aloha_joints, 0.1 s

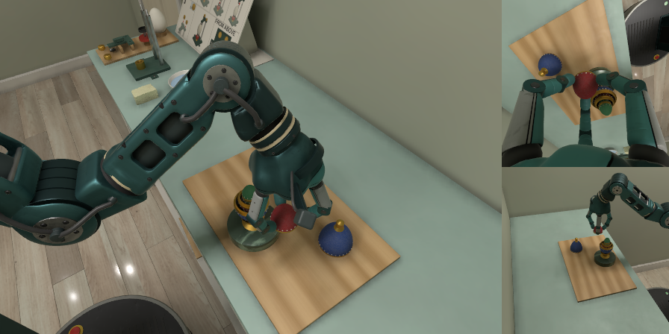R joints 8 23 104 -23 -93 -151, 525 -108 143, 1 -1 -100, -70 71 -1, 39, tips 0 -28 152, 24 14 152, -24 14 152. Torso joints 707. Camera 384 -350 557, 24 63 -74, 91 -41 -6
[0.143, 0.410, 1.811, -0.403, -1.618, -2.641, 0.27, 0.000, -0.028, 0.152, 0.024, 0.014, 0.152, -0.024, 0.014, 0.152, 0.707]

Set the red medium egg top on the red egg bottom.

[0.040, 0.413, 1.924, -0.466, -1.765, -2.620, 0.24, 0.000, -0.027, 0.152, 0.023, 0.013, 0.152, -0.023, 0.013, 0.152, 0.707]
